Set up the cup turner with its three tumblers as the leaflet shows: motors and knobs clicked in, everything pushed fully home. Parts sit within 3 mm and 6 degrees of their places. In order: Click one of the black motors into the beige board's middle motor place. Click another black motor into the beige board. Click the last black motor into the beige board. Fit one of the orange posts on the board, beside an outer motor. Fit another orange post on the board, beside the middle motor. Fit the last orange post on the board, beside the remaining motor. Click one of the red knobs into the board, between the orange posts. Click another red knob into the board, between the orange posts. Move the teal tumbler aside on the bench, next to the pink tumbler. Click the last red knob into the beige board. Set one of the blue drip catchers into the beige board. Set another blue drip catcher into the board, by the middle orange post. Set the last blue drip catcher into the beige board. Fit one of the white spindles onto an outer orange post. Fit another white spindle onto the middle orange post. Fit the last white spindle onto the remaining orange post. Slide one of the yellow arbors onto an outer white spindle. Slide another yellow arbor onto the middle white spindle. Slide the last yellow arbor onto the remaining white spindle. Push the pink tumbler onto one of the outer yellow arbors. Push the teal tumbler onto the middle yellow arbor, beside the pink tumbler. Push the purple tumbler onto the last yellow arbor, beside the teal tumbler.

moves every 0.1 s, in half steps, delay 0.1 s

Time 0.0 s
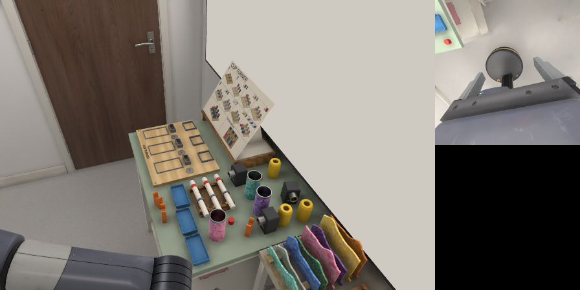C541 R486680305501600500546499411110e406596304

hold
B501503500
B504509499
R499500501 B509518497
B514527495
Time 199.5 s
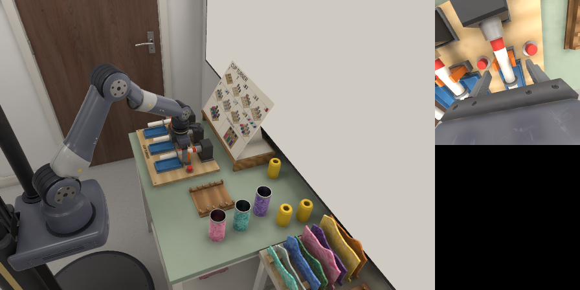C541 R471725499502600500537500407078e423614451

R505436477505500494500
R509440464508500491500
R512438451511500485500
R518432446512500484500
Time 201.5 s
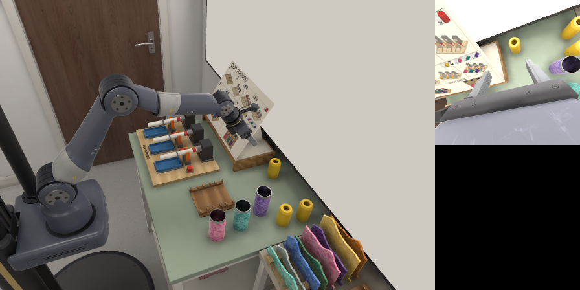C541 R547685482556579526538504408078e441620435

R600506522502502486500
R596510520501500487500
R583522517501500487500
R567540513501502490500
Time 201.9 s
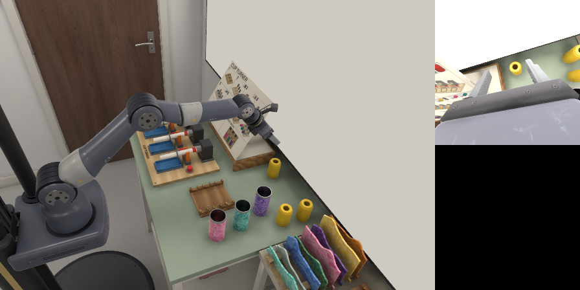C541 R569687487563573526538501407078e455640439

R543560510501502493500
R520582505501500496500
R504588501
R499582499
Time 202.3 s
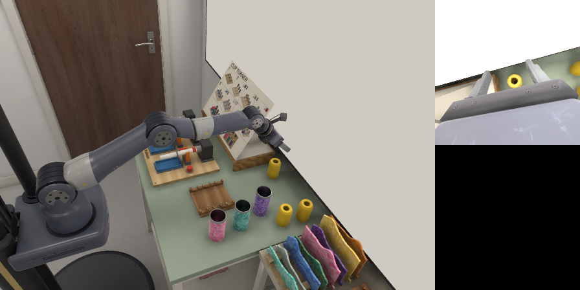C541 R577702489566571526537500407078e461653441

R499562499
R499540499
R499518499
R497506500
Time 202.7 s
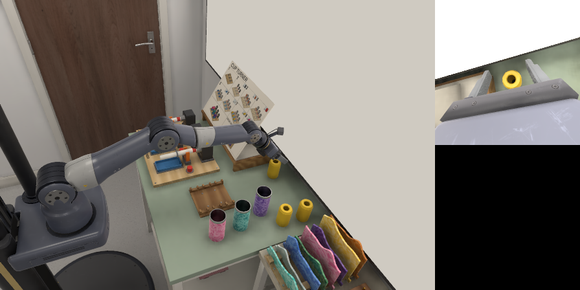C541 R577715489566570526537500407078e462656442

R497502500
hold
hold
hold
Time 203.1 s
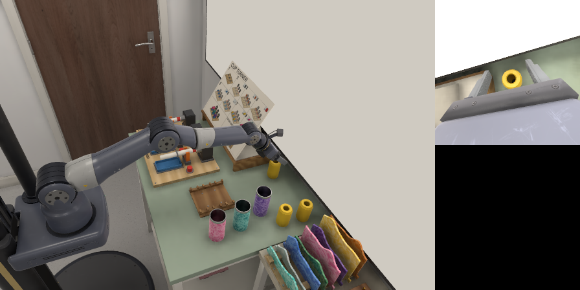C541 R577715489566570526537500407078e462656442

R499506499
R499518499
R499536499
R499548499
R499558499
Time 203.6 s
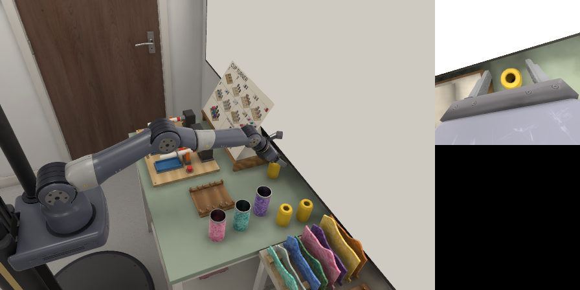C541 R577721489566570526537500407078e463660442

R499554499
R499540499
R499522499
R499510499
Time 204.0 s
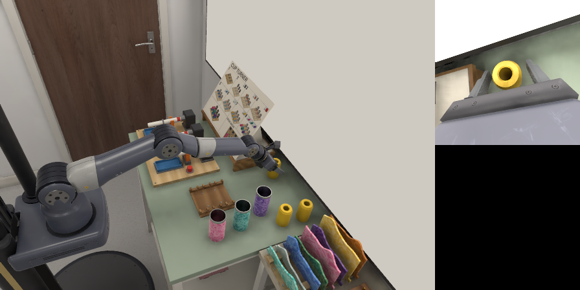C541 R577732489566570526537500407078e464665443

hold
hold
hold
hold
R497498497500500500460
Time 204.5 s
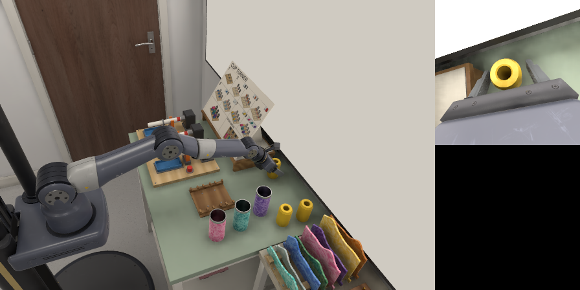C541 R577733489566570526537500407078e464666443

R497498497500500500460
R499498499500500500460
hold
R499498499
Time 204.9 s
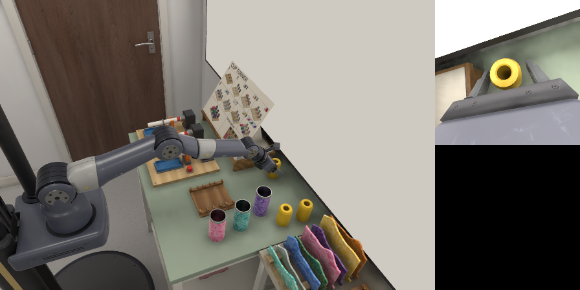C541 R577733489566570526537500407070e464666443

R499498499501500499460
R499498499501500499460
R499498499500500500460
R499498499500500500490
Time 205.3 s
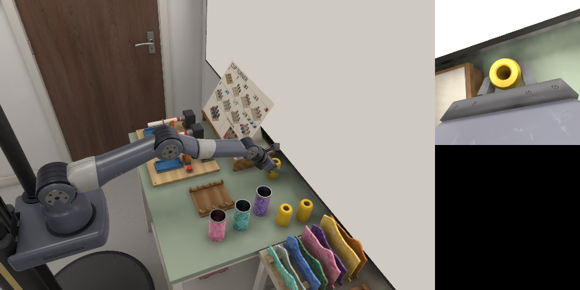C541 R577733489566570527537500407050e464665443

R499498499500500500490
R499492499501500501490
R499482499
R494472495
R485468486
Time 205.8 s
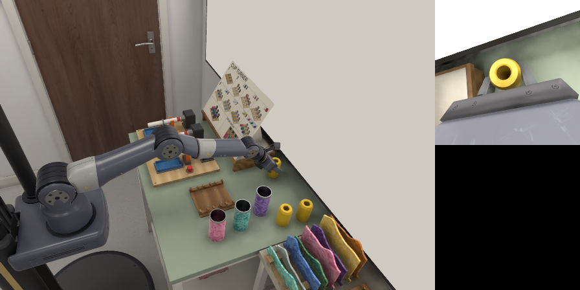C541 R577731489566570527537501407050e464663442

R471468476
R455468463
R437466453499500499500
R424462446497498500500
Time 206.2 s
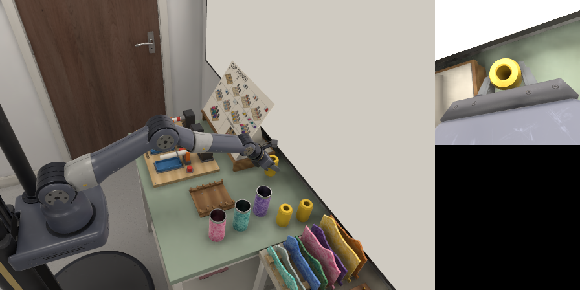C541 R570724483566570527537500407050e458645439

R418462456491492497500
R414466475484484496500
R408470502477474492500
R407472523470468488500
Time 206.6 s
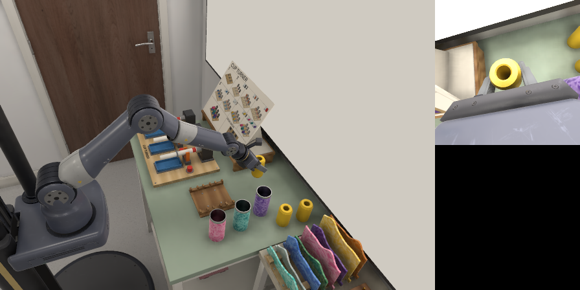C541 R552717476566570527545491411050e447626435

R405474538464462486500
R404474542461460486500
R407476542464460486500
R405476540464460486500
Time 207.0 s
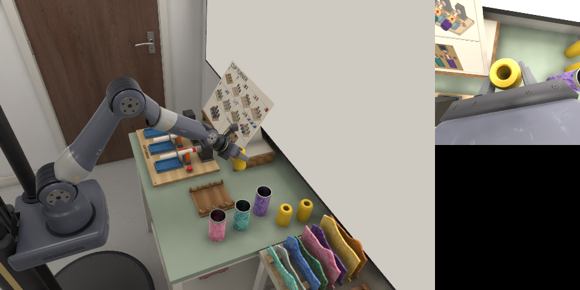C541 R531711484566570527565464433050e434615438

R405476540464460486500
R405476540464460486500
R404482542461460486500
R405488540463462484500
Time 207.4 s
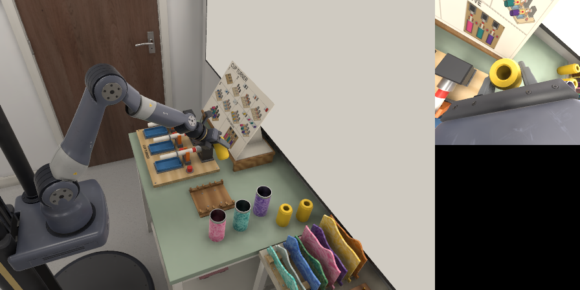C541 R510706493566570527575442468050e421608440

R407492539464462486500
R407496539464460486500
R405500540464460486500
R405500540464460486500
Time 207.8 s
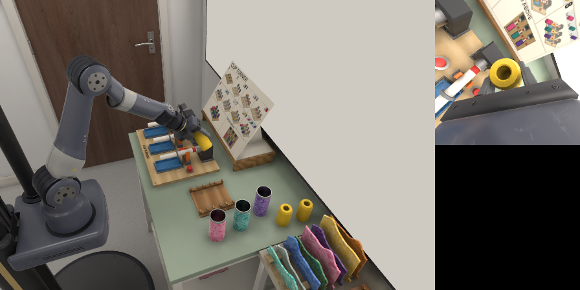C541 R490705503566570527571430509050e410604443

R407500539464460486500
R407500539463460484500
R408500540463460484500
R408502540464460486500
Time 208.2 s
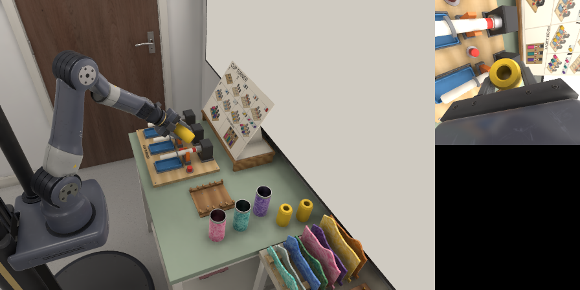C541 R469706512567570527553431548050e401603446

R407508539463460487500
R407514539463462487500
R407518539464460486500
R409522539464460486500
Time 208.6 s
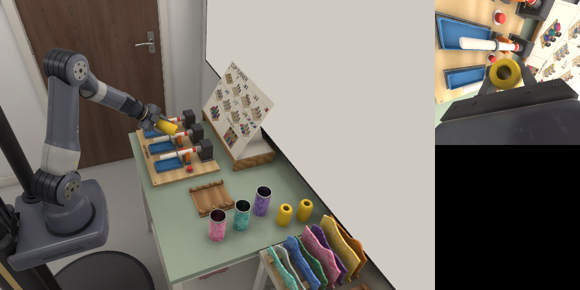C541 R448708521566570526527445579050e393605452

R408524540464460486500
R405524540464460486500
R409524539464460486500
R407526539464460486500
